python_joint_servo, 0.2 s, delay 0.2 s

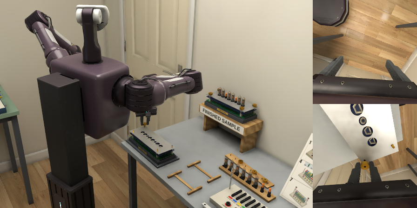R joints 86 8 -105 91 -58 -13 117, 460 96 899, 19 24 -95, -80 60 0, 22. L joints -11 128 -28 111 -40 22 115, 344 509 966, 0 0 -100, 0 100 0, 110. Torso joints 774. Base. Camera -716 -944 1741, 70 57 -42, 63 -77 1
right.servo_j([1.506, 0.142, -1.840, 1.580, -1.013, -0.220, 2.040])
right.gripper.move(0.022)
left.servo_j([-0.197, 2.226, -0.491, 1.934, -0.692, 0.377, 2.006])
left.gripper.move(0.110)
torso.move(0.774)
base.move(0.000, 0.000, 0.000)

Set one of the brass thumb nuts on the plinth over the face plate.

right.servo_j([1.489, 0.140, -1.850, 1.571, -0.997, -0.231, 2.029])
right.gripper.move(0.011)
left.servo_j([-0.195, 2.226, -0.491, 1.935, -0.692, 0.376, 2.006])
